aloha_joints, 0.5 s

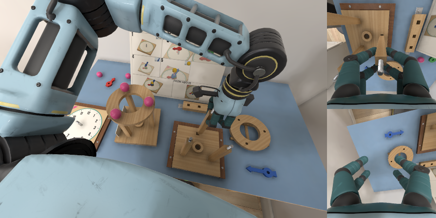R joints 6 105 15 120 -66 100 123, 353 -358 243, 0 0 -100, 0 100 0, 55, tips 19 -36 131, 19 36 131, -19 36 131, -19 -36 131. L joints 116 7 -102 102 -64 77 99, 348 -60 160, -2 -1 -100, 98 18 -2, 11, tips 19 13 130, 19 -14 130, -19 -5 127, -19 5 127. Torso joints 542. Head 21 58. Camera 117 23 517, 49 19 -85, 36 -93 0
[2.032, 0.122, -1.784, 1.773, -1.124, 1.336, 1.728, 0.10, 0.019, 0.013, 0.130, 0.019, -0.014, 0.130, -0.019, -0.005, 0.127, -0.019, 0.005, 0.127, 0.108, 1.831, 0.261, 2.097, -1.154, 1.747, 2.154, 0.50, 0.019, -0.036, 0.131, 0.019, 0.036, 0.131, -0.019, 0.036, 0.131, -0.019, -0.036, 0.131, 0.542, 0.372, 1.014]

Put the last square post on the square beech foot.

[2.024, 0.123, -1.806, 1.796, -1.149, 1.312, 1.744, 0.00, 0.019, -0.010, 0.118, 0.019, 0.021, 0.108, -0.019, 0.021, 0.110, -0.019, -0.020, 0.109, 0.108, 1.831, 0.260, 2.097, -1.154, 1.747, 2.154, 0.49, 0.019, -0.036, 0.131, 0.019, 0.035, 0.131, -0.019, 0.035, 0.131, -0.019, -0.035, 0.131, 0.542, 0.371, 1.015]
